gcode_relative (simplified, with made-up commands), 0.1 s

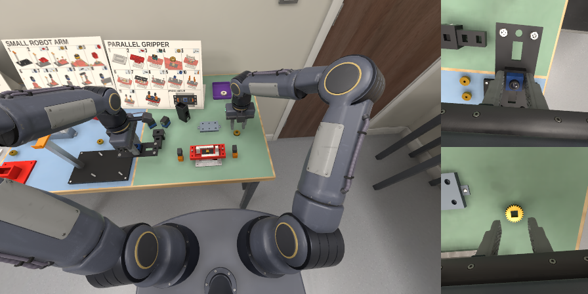R 523 -116 57, 0 0 -100, 0 -100 0, 38. L 394 271 132, 0 0 -100, -100 -1 0, 29. Base. Head -4 58. Camera 41 -4 671, 53 -4 -85, -7 -100 0

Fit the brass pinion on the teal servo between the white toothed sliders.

T1 G91 G1 X0.2 Y-0.2 Z-11.2 A0.0 B0.0 C0.0 S41.3
T2 G91 G1 X0.0 Y0.0 Z0.0 A0.0 B0.0 C0.0 S0.1
